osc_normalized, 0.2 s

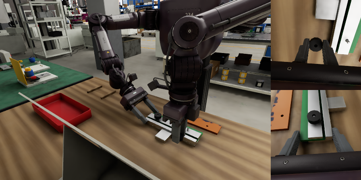R 469 51 870, 1 83 -55, 100 -1 0, 64. L 542 209 907, 0 0 -100, -100 2 0, 26. Base. Camera 894 366 1240, -67 -60 -43, -65 76 -5

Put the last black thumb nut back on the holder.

[0.000, 0.000, 0.000, 0.000, 0.000, 0.000, 0.13, -0.210, -0.007, 0.124, 0.000, 0.000, 0.000, 0.78, 0.000, 0.000, 0.000]
